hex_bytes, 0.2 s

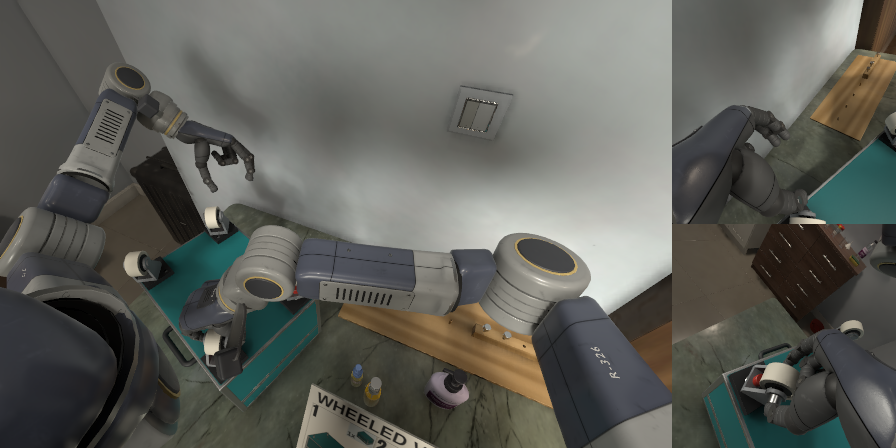R -188 490 192, 0 100 0, -100 0 8, 27, tips 16 20 125, 15 81 125, 6 44 69, -10 40 61, -21 39 55. L -227 409 504, 22 90 -37, -86 0 -51, 62, tips 15 -8 124, 24 -85 125, 7 -85 126, -10 -40 66, -21 -39 60. Base. Camera 740, 0 74 68, 100 0 0

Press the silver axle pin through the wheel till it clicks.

7FA8267FF800800800DF17E374487A7DB8B488B8008007F28017FF7EA8028017F08037FC7FF8008008005A9800800800800800800800800800800800800800800800800800800
